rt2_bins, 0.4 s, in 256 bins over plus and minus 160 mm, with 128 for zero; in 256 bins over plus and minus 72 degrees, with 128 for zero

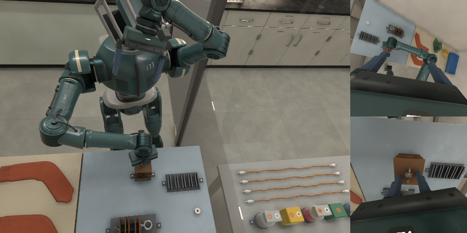R 431 -46 173, -1 0 -100, -9 100 0, 38. L 343 -47 654, 43 -35 -83, -13 -93 33, 110. Base. Camera 805 -149 1153, -49 27 -83, 32 94 12

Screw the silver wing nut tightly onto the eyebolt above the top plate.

0 126 129 128 128 128 128 255 128 128 128 128 128 128 0 128 128 128
